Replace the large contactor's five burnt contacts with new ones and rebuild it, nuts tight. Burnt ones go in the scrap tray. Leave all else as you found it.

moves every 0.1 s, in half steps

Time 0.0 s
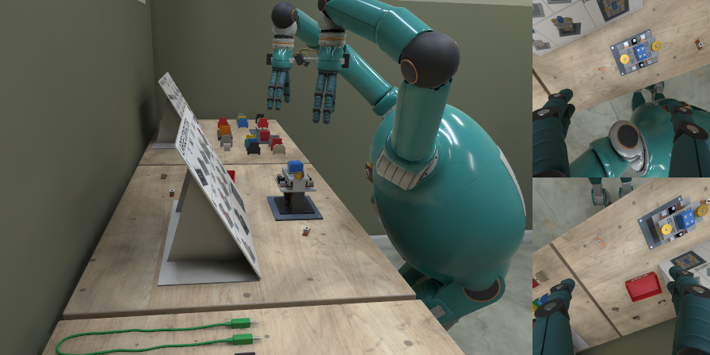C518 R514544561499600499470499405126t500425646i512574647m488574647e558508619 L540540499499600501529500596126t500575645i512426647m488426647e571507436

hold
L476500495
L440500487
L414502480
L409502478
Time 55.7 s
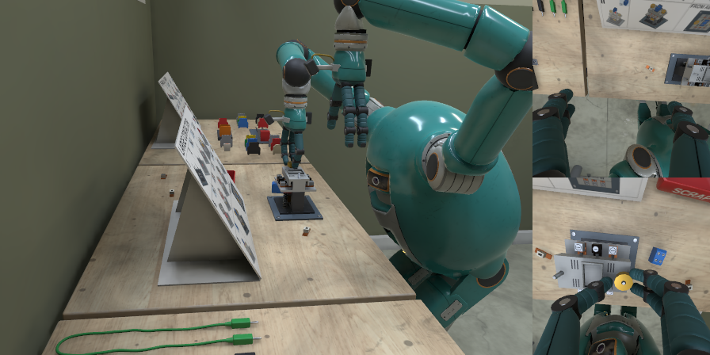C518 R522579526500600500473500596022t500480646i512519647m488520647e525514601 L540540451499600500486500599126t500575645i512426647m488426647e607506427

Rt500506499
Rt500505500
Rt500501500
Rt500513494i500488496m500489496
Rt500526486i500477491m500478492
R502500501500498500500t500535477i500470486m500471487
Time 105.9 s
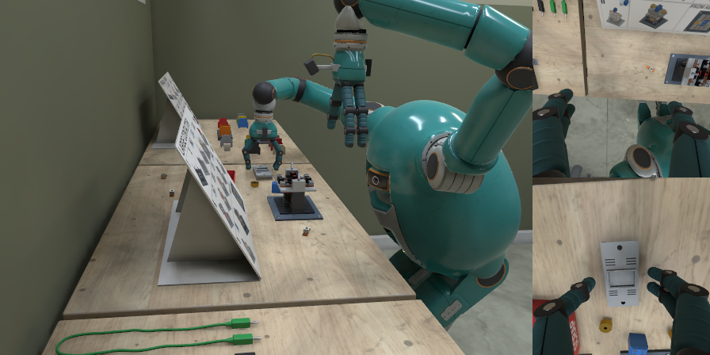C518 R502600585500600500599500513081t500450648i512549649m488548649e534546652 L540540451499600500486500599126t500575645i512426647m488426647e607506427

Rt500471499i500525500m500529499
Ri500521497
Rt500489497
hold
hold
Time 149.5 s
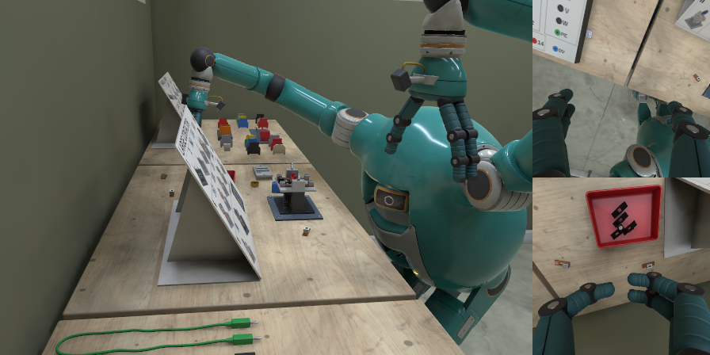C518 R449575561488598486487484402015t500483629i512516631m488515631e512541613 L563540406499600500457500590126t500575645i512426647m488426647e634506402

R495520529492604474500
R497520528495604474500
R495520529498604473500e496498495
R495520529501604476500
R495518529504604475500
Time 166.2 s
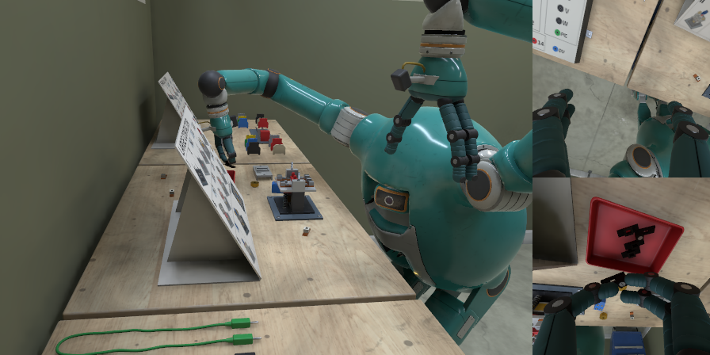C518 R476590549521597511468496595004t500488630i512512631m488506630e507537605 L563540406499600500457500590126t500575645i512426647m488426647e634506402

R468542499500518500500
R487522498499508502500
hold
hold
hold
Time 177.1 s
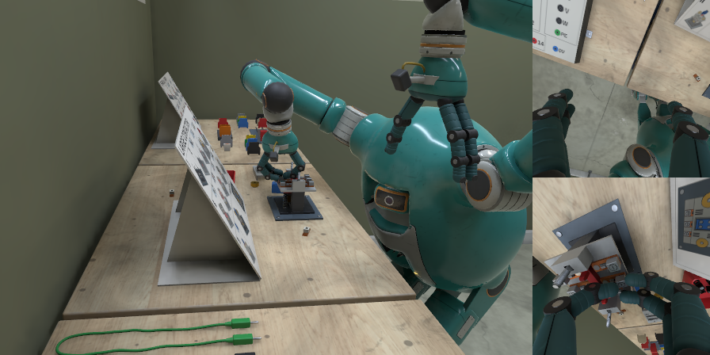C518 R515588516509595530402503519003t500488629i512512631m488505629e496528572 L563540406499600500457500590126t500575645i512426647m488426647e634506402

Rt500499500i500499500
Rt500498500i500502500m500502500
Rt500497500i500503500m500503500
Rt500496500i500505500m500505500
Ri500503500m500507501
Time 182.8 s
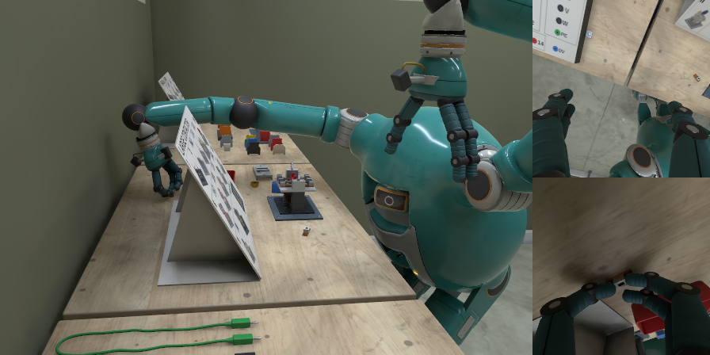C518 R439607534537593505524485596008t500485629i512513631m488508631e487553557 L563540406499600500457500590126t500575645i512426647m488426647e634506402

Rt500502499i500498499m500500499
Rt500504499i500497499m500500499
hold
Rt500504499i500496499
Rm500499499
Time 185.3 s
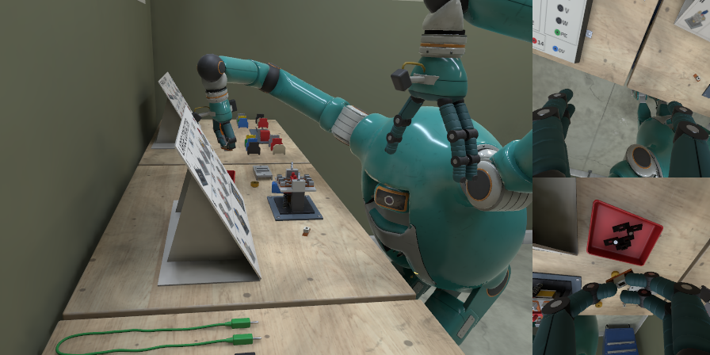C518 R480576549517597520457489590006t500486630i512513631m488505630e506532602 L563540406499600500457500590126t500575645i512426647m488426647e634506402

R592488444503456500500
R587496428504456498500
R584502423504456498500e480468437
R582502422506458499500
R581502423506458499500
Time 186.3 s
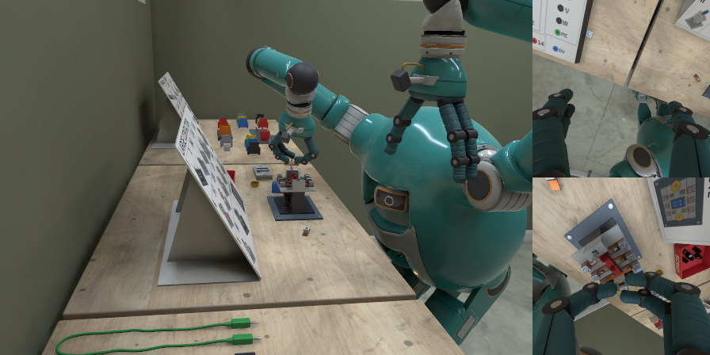C518 R523576512496593536407484532006t500486630i512513631m488505629e500518562 L563540406499600500457500590126t500575645i512426647m488426647e634506402

R518522483501490498500
R502520497
hold
hold
R500500500
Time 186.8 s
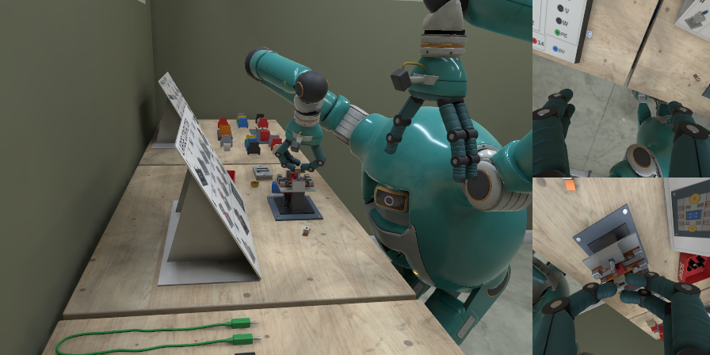C518 R525580510495593536405484528006t500486630i512513631m488505629e500519558 L563540406499600500457500590126t500575645i512426647m488426647e634506402

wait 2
R499502502
R500510500
R500518500
R500518500
R500516500
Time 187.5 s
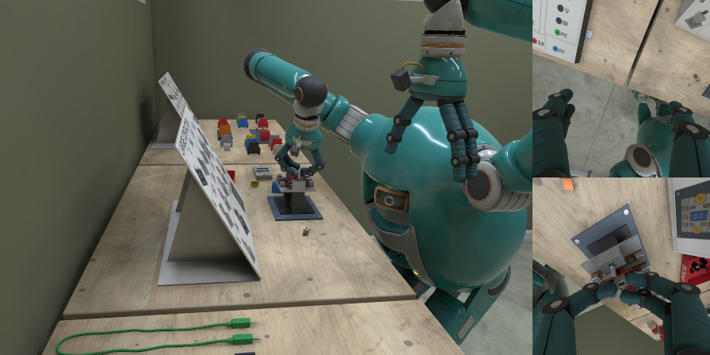C518 R525583510495593536405484528006t500486630i512513631m488505629e499520558 L563540406499600500457500590126t500575645i512426647m488426647e634506402

R500514500
R500514500
R500514500
R502514501
R502510501
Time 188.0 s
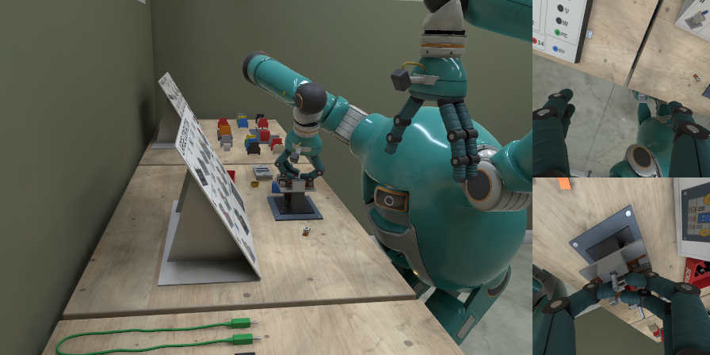C518 R525586510495593536405484528006t500486630i512513631m488505629e498522557 L563540406499600500457500590126t500575645i512426647m488426647e634506402

R500504500
hold
hold
Rt500501500i500497499
Rt500501500i500499500
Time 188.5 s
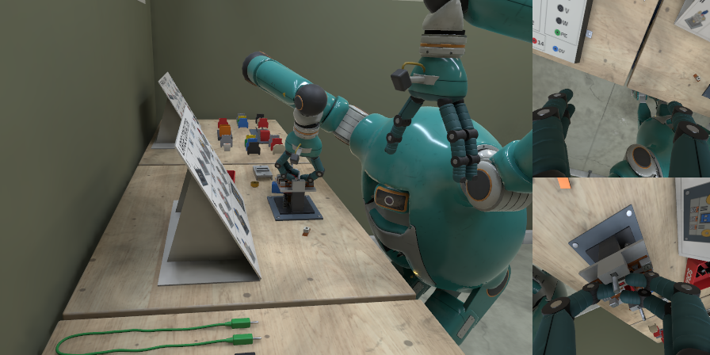C518 R525587510495593536405484528006t500486630i512513631m488505629e498522557 L563540406499600500457500590126t500575645i512426647m488426647e634506402

Rt500498500i500502500m500502500
Rt500497500i500503500m500503500
Rt500495500i500505500m500505500
Rt500495500m500505500
Rt500496500i500502500
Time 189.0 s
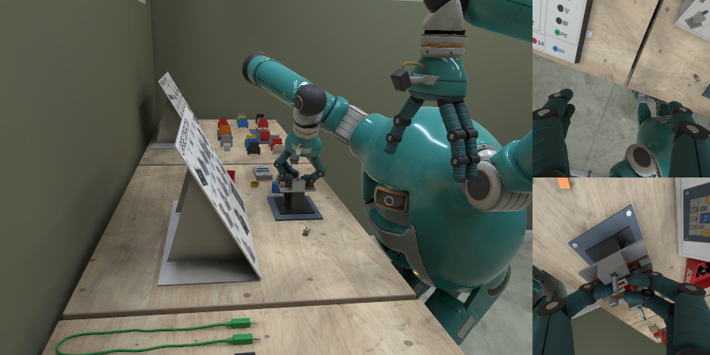C518 R525587510495593536405484528015t500481630i512517632m488510629e498522557 L563540406499600500457500590126t500575645i512426647m488426647e634506402

Rt500497499
hold
hold
Rt500501500
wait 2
R500478500i500500499m500505500
R501456496498496499500m500505501
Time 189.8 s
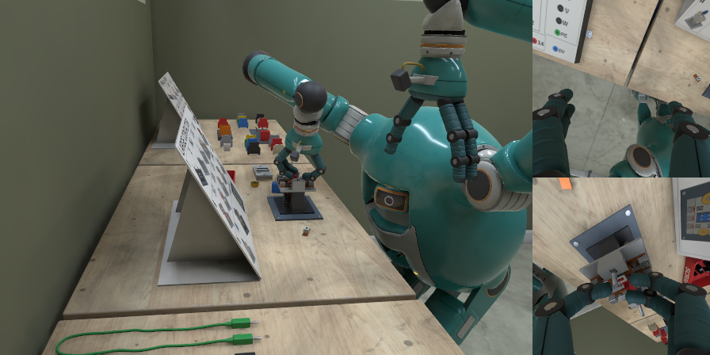C518 R525584510495593536405484527018t500480629i512517631m488513630e498521557 L563540406499600500457500590126t500575645i512426647m488426647e634506402

R503450480497478498500t500501500
R504458458494458498500
R508476430494442498500
R509494412494436498500t500501500e511500423
R510510404498434499500m500501500e512506414
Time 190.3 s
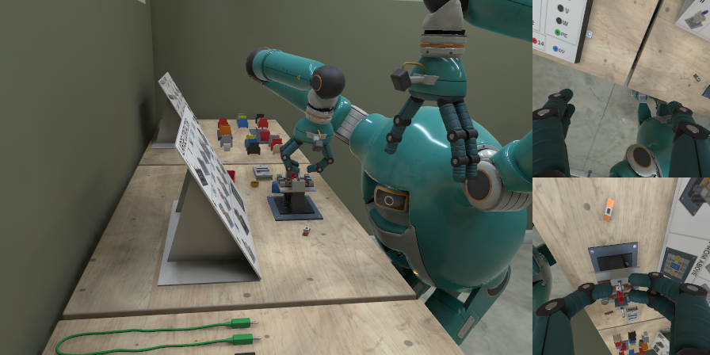C518 R527577494482595526402487483018t500481629i512517631m488516630e501519546 L563540406499600500457500590126t500575645i512426647m488426647e634506402

R510524410499432502500e512516418
R509552429500432503500e504530432
R506574452502434504500
R503578472504442505500
R504570485504452505500
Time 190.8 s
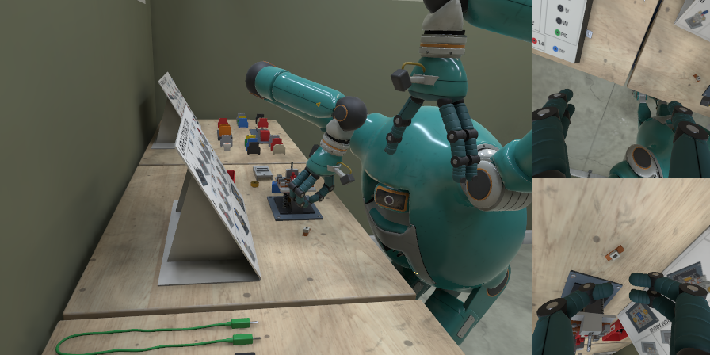C518 R528593479467593514429485432018t500482629i512517631m488517630e501527529 L563540406499600500457500590126t500575645i512426647m488426647e634506402

R502552494502470504500
R501534498502486501500
R502518501
R500506500
hold
hold
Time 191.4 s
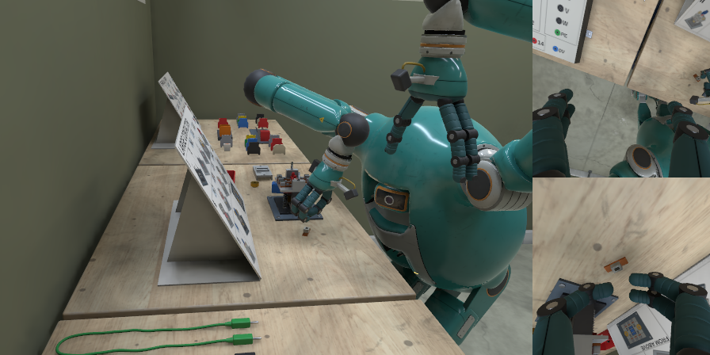C518 R528599478464593512436485424018t500482629i512517631m488517630e500531527 L563540406499600500457500590126t500575645i512426647m488426647e634506402

hold
R500514503
R499528504
R500532503
R500526503499502502500
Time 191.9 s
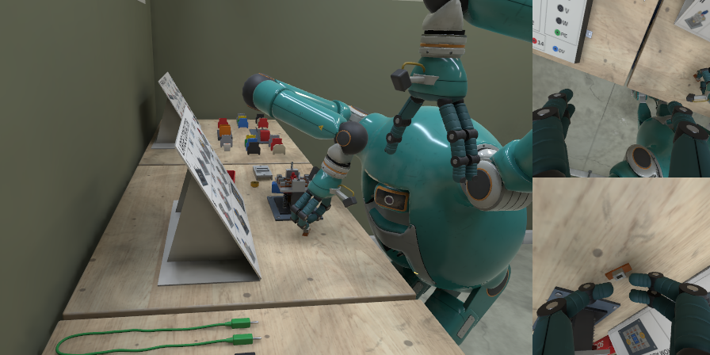C518 R528605479465593512436485425018t500482629i512517631m488517630e499534526 L563540406499600500457500590126t500575645i512426647m488426647e634506402

R500520503
R500514500500500500500
R500508500
hold
R500500500
hold
Rt500504500i500496500m500496500
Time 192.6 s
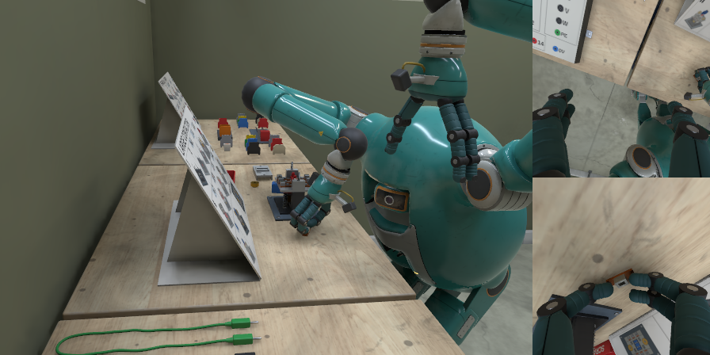C518 R528607479464593512436485425018t500482629i512517631m488517630e499536525 L563540406499600500457500590126t500575645i512426647m488426647e634506402

Rt500505500i500495500m500495500
Ri500495500
Rt500503500i500495500m500495500
Rt500498500i500497500m500495500
Ri500500499m500495500
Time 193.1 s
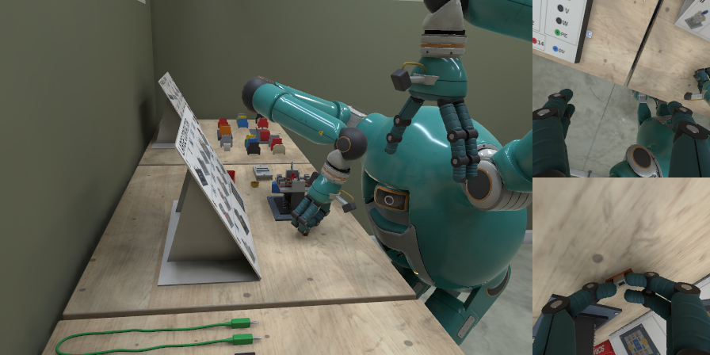C518 R528607479464593512436485425009t500485630i512512631m488510631e499536525 L563540406499600500457500590126t500575645i512426647m488426647e634506402

Ri500500499m500495500
Rm500495500
Rt500502499i500498499m500500499
Rt500504499i500496499m500499499
Rt500504500i500497500m500498500
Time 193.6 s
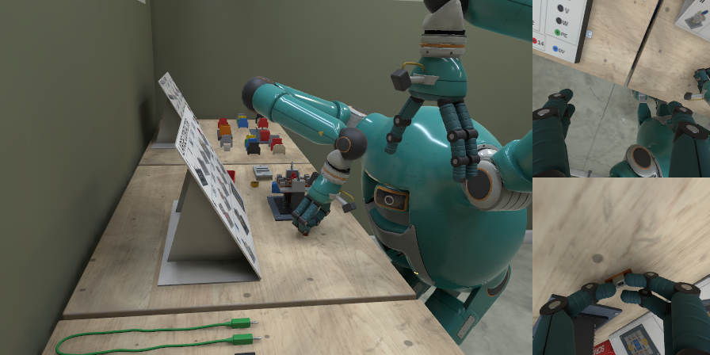C518 R528607479464593512436485425007t500485629i512512631m488506630e499536525 L563540406499600500457500590126t500575645i512426647m488426647e634506402

Rt500501500i500499500m500500501
R500498500t500502499i500498499m500499500
R498492499t500503498i500497498m500499499
R498484499i500496498m500498499
R500474500t500504499m500498499e505480506
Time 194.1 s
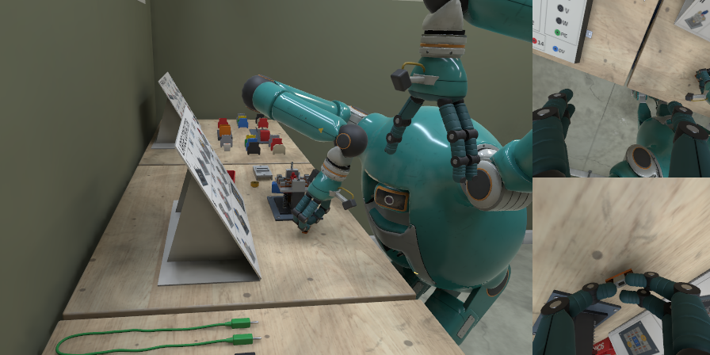C518 R528605479464593512436485425005t500486629i512513631m488504630e499535526 L563540406499600500457500590126t500575645i512426647m488426647e634506402

R500470500e507476508
R500478500i500495498
hold
hold
hold
B496501496
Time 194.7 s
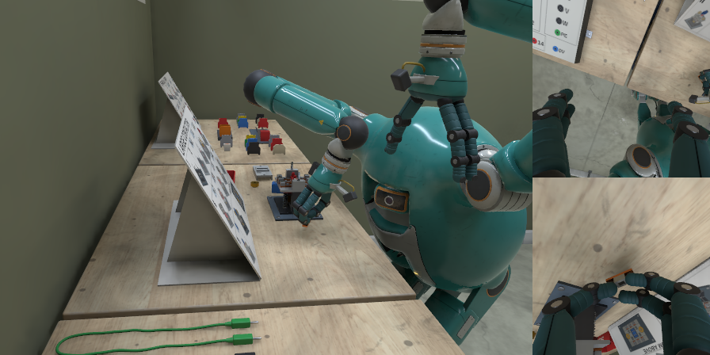C518 R528601479464593512436485425004t500487630i512513631m488503629e500532527 L563540406499600500457500590126t500575645i512426647m488426647e634506402

B485503484
B471506468
B457509454
B448512444
B444513440
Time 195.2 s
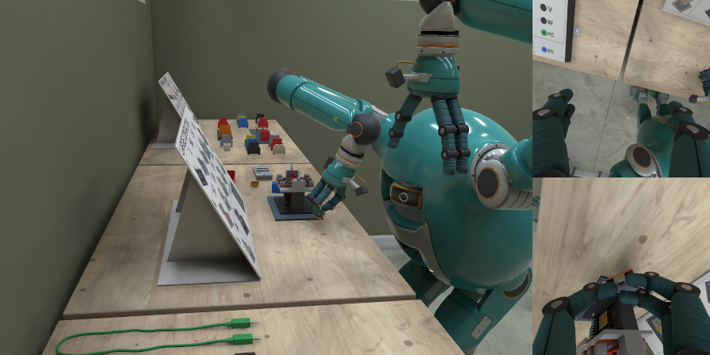C518 R541601494466593516427485434004t500487630i512513632m488503629e519532545 L566540417499600500469500595126t500575645i512426647m488426647e636506404

B446513442
B453511449
B465508461
B479505477
hold
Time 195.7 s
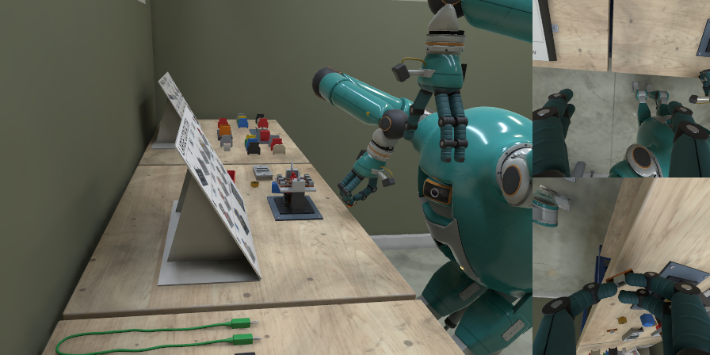C518 R562601510469593521417484447004t500487630i512513632m488503629e548532564 L574540430499600500485500599126t500575645i512426647m488426647e640506406

hold
hold
hold
hold
hold
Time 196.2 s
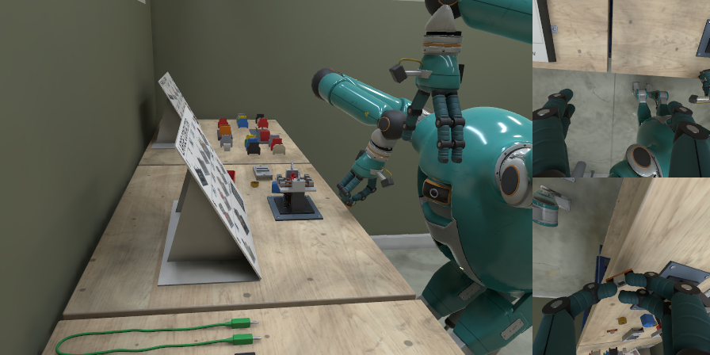C518 R561601510469593522417485447004t500487630i512513632m488503629e548532564 L573540430499600500485500599126t500575645i512426647m488426647e639506406

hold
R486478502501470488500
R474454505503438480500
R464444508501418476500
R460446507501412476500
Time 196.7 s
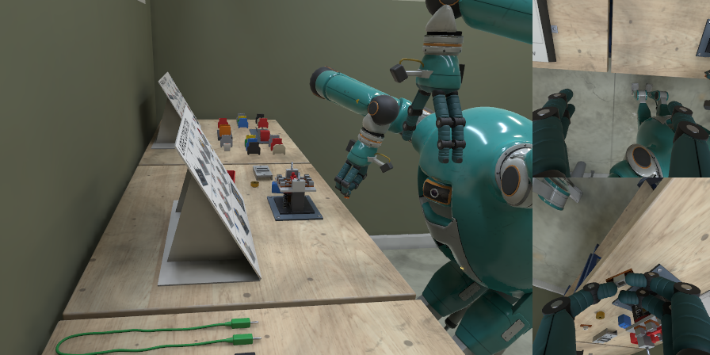C518 R556593511474596511441494419004t500487630i512513632m488503629e547532575 L573540430499600500485500599126t500575645i512426647m488426647e640506406

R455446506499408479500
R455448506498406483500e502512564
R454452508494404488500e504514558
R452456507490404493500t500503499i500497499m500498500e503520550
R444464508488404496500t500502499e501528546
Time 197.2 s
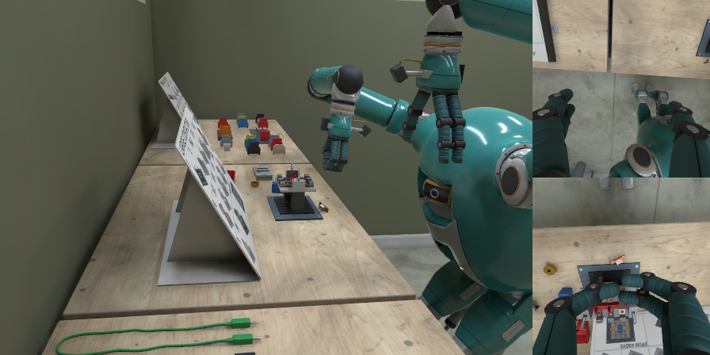C518 R544580512487599490523493403000t500490628i512508629m488503629e547536592 L573540430499600500485500599126t500575645i512426647m488426647e640507406

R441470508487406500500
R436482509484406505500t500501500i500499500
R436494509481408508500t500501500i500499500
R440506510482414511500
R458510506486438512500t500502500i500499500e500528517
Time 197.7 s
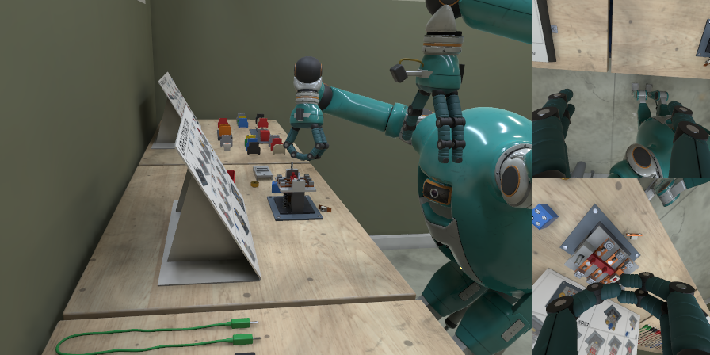C518 R528576514500595469588485454000t500491628i512507629m488502630e547547600 L573540430499600500485500599126t500575645i512426647m488426647e640506406

R482506501492470507500i500499500
Ri500499500
Ri500499500
R500500500500500500500t500501499i500499500
Rt500499500i500501501m500502500
Rt500494501i500506501m500508501
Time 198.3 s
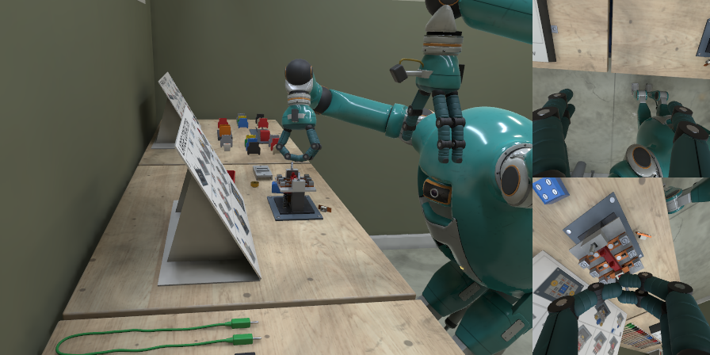C518 R525576514502594466593486467000t500492628i512506629m488502630e547548601 L573540430499600500485500599126t500575645i512426647m488426647e640506406

Rt500490502i500511501m500513501
Rt500491501i500510501m500513501
hold
hold
hold
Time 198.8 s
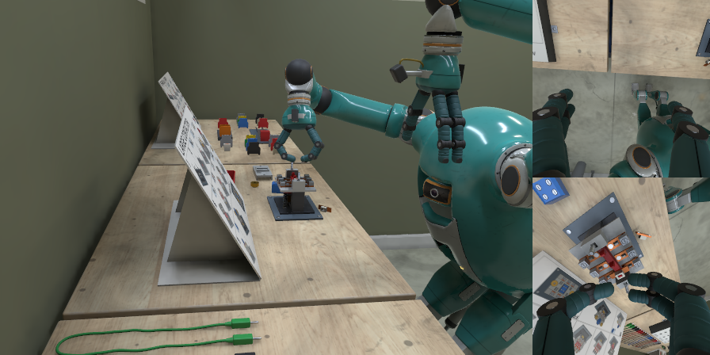C518 R525576514502594466593486467017t500482629i512516631m488517631e547548601 L573540430499600500485500599126t500575645i512426647m488426647e640506406

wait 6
Rt500499501i500502501m500501501
Rt500489510i500511509m500511509
Rt500470518i500531517m500530517
Rt500452515i500547515m500547515
Rt500458508i500543508m500543508
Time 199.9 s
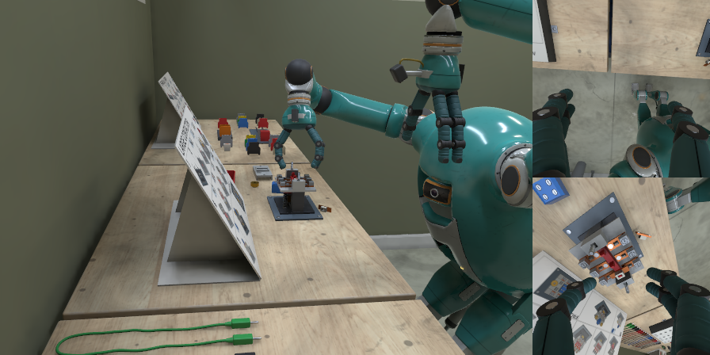C518 R525576514502594466593486467088t500447648i512552649m488552649e547548601 L573540430499600500485500599126t500575645i512426647m488426647e640506406

Rt500470499
Rt500485498i500515498m500515498
Rt500493498m500507498
hold
R506500499504494505500t500507499i500494499m500495499
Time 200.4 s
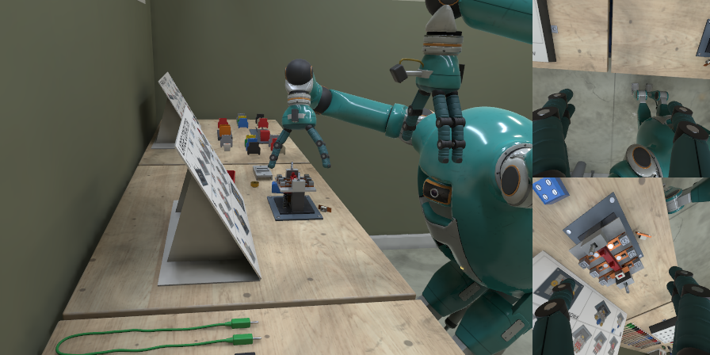C518 R525576514502594466594486467126t500425646i512574647m488573647e547548601 L573540430499600500485500599126t500575645i512426647m488426647e640506406

R520500497514480515500t500512500i500488500m500489500
R532498497523468525500m500489500
R536498495527464528500t500510499i500490499m500489499
R536500495528462526500t500507499i500490499m500489499
R536504495530462523500t500506500i500489500m500489500
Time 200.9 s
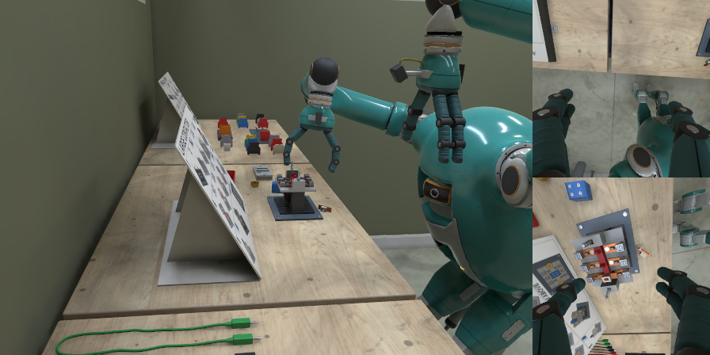C518 R534576514487598486599512497097t500441645i512556646m488555646e546543594 L573540430499600500485500599126t500575645i512426647m488426647e640506406

R536506495531462521500t500505500i500488500m500488500e500468457
R536508495533462523500t500506500i500488500m500487500e509448459
R531512496533462520500t500508500i500488500m500488500e515438464
R522520497535464517500t500508500i500488500m500488500e512452454
R517528498538464513500t500509500i500488500m500488500e510462450
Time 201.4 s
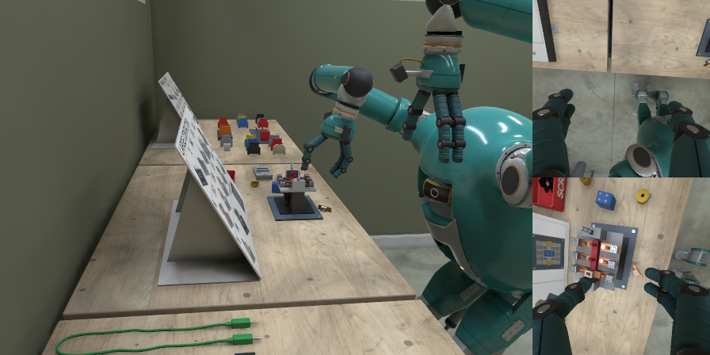C518 R541580513470595510590524537071t500451646i512539647m488538647e548531583 L573540430499600500485500599126t500575645i512426647m488426647e640506406

R512532497538464513500t500509500i500488500m500488500e515458446
R510532497539464512500t500509500i500488500m500488500e517462445
R507534498538468509500t500509500i500488500m500488500e512480441
R504534498538470506500t500512500i500488500m500489500e514482438
R502534497539470505500t500512500i500495500m500495500e516484436
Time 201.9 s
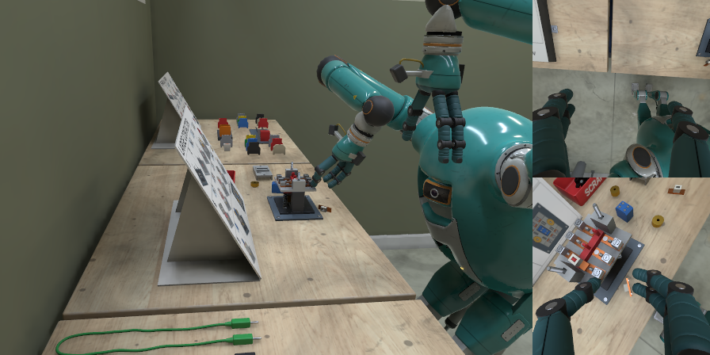C518 R543589513455584531571512570041t500463646i512522647m488522647e552523567 L573540430499600500485500599126t500575645i512426647m488426647e640506406

R501530498536474505500t500512500i500495500m500496500
R506536499524482498500t500512500
R507544500513490492500t500512500i500498500
R509550502511492488500t500501500
R508554503514492485500t500504499i500497499m500497499
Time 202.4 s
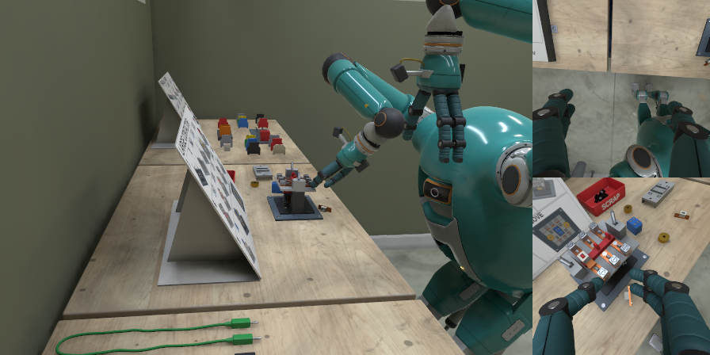C518 R542589513444574537563509577036t500466645i512519647m488519647e554521559 L573540431499600500485500599126t500575645i512426647m488426647e640506406

R497500498498500499500i500498499m500498499
R497500498498502496500t500506501i500501500m500501500
Rt500506501i500506501m500506501
Ri500508501m500508501
Rt500504500
